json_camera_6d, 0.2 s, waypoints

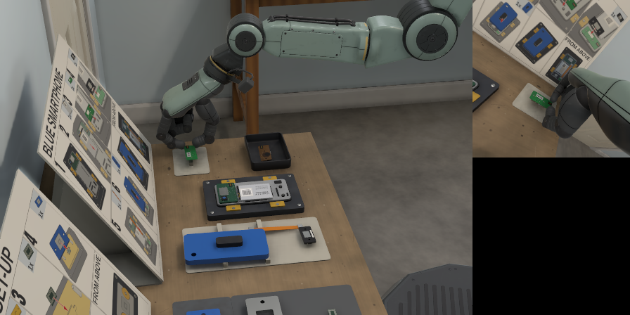R -99 -20 1406, 2 84 54, -99 8 -9, 5, tips 22 38 128, 24 71 130, 8 53 79, -13 50 71. Base. Camera 756, -2 -84 -54
{"arm": {"position": [-0.099, -0.020, 1.406], "rotation": [0.116, 0.537, -0.835, -0.993, 0.077, -0.089], "gripper": 0.005, "thumb": [0.022, 0.038, 0.128], "index": [0.024, 0.071, 0.130], "middle": [0.008, 0.053, 0.079], "ring": [-0.013, 0.050, 0.071]}, "base": [0.000, 0.000, 0.000]}

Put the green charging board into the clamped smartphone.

{"arm": {"position": [-0.097, -0.027, 1.400], "rotation": [0.116, 0.537, -0.835, -0.993, 0.077, -0.089], "gripper": 0.000, "thumb": [0.022, 0.041, 0.127], "index": [0.024, 0.068, 0.129], "middle": [0.008, 0.053, 0.079], "ring": [-0.013, 0.050, 0.072]}, "base": [0.000, 0.000, 0.000]}
